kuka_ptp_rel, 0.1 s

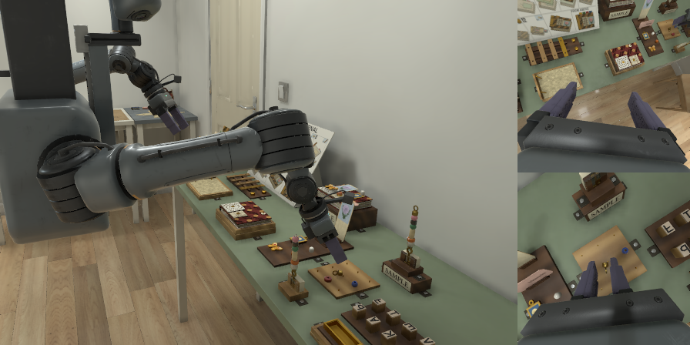R joints 107 29 -119 96 -68 -17 -1, 608 -213 61, 46 -19 -86, -38 -92 0, 26. L joints 58 110 -28 132 -66 29 -75, 369 386 279, 48 -33 -81, -50 -86 5, 94. Torso joints 378. Base. Camera 35 -955 572, 40 86 -31, 91 -42 2

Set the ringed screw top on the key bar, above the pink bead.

R: PTP_REL {A1 -0.81, A2 -0.33, A3 -0.21, A4 -0.76, A5 0.38, A6 -0.44, A7 0.20}
